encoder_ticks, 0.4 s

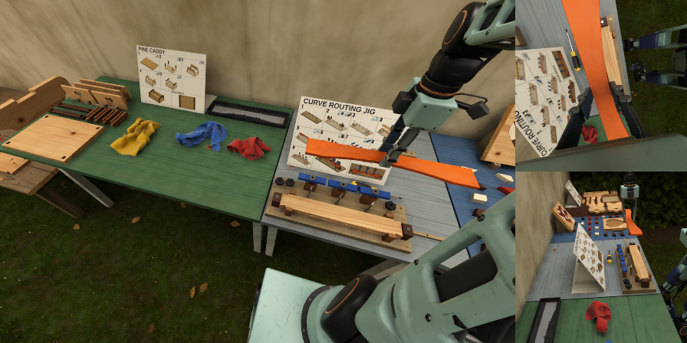R joints 36 7 27 108 -4 65 83, 433 -75 1133, 1 0 -100, -100 0 -1, 40. Torso joints 400. Base. Camera -8 156 1529, 58 16 -80, 27 -96 0
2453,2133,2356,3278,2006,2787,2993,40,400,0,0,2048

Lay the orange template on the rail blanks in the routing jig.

2453,2133,2356,3276,2006,2789,2992,20,400,-38,36,2048
